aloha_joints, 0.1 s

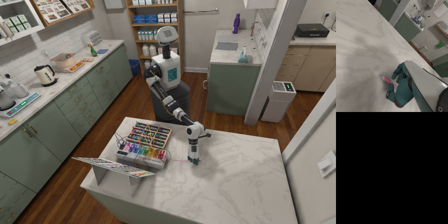R joints 48 -9 50 -30 -68 42, 677 -194 886, 0 0 -100, 84 -54 0, 6, tips 17 32 106, 18 62 108, 6 43 74, -10 40 66, -21 39 59. Torso joints 366. Base. Camera 1138 -562 1898, -67 30 -68, 48 87 -9
[0.830, -0.163, 0.877, -0.528, -1.185, 0.729, 0.06, 0.017, 0.032, 0.106, 0.018, 0.062, 0.108, 0.006, 0.043, 0.074, -0.010, 0.040, 0.066, -0.021, 0.039, 0.059, 0.366, 0.000, 0.000, 0.000]

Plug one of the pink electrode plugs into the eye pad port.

[0.831, -0.162, 0.866, -0.529, -1.175, 0.734, 0.06, 0.017, 0.031, 0.106, 0.017, 0.062, 0.108, 0.006, 0.043, 0.074, -0.010, 0.040, 0.066, -0.022, 0.039, 0.059, 0.366, 0.000, 0.000, 0.000]
